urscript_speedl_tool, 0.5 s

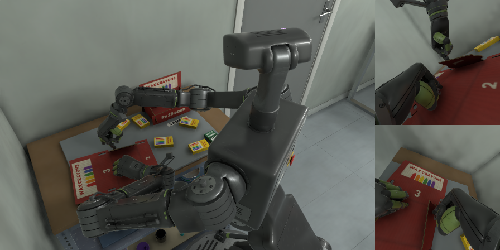R -296 840 798, 18 98 -12, -96 15 -23, 0, tips 21 44 80, 18 46 124, 6 43 75, -10 41 66, -22 39 59. L -261 879 713, -61 74 29, 69 67 -26, 0, tips 21 -44 80, 18 -46 124, 6 -44 74, -10 -40 66, -22 -38 60. Base. Camera 902, 0 67 74, 100 0 0

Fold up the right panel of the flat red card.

speedl(in_tool([0.026, 0.003, 0.053, 0.00, 0.00, 0.00]), a=5) # right
rq_move(255) # right
set_thumb([0.000, 0.000, 0.000]) # right
set_index([-0.001, 0.005, 0.001]) # right
set_middle([0.000, 0.000, 0.000]) # right
set_ring([0.000, 0.000, 0.000]) # right
set_little([0.000, 0.000, 0.000]) # right
speedl(in_tool([-0.001, 0.000, 0.000, 0.00, 0.00, 0.00]), a=5) # left
rq_move(255) # left
set_thumb([0.000, 0.000, 0.000]) # left
set_index([0.000, -0.002, 0.002]) # left
set_middle([0.000, 0.000, 0.000]) # left
set_ring([0.000, 0.000, 0.000]) # left
set_little([0.000, 0.000, 0.000]) # left
set_base([0.000, 0.000, 0.000])
